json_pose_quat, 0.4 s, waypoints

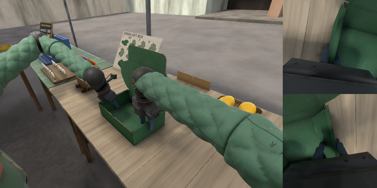R 617 -110 55, 3 2 -100, -1 -100 -2, 38. L 620 137 20, 39 0 -92, 0 -100 0, 9. Base. Camera 298 -484 513, 53 66 -53, 76 -65 -5
{"right": {"position": [0.617, -0.110, 0.055], "rotation": [0.008, -1.000, 0.005, -0.016], "gripper": 0.038}, "left": {"position": [0.620, 0.137, 0.020], "rotation": [0.002, 0.980, -0.001, 0.197], "gripper": 0.009}, "base": [0.000, 0.000, 0.000]}

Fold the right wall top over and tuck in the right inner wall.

{"right": {"position": [0.623, -0.113, 0.038], "rotation": [0.000, -0.987, 0.004, -0.163], "gripper": 0.031}, "left": {"position": [0.622, 0.137, 0.007], "rotation": [0.002, 0.976, -0.002, 0.216], "gripper": 0.000}}
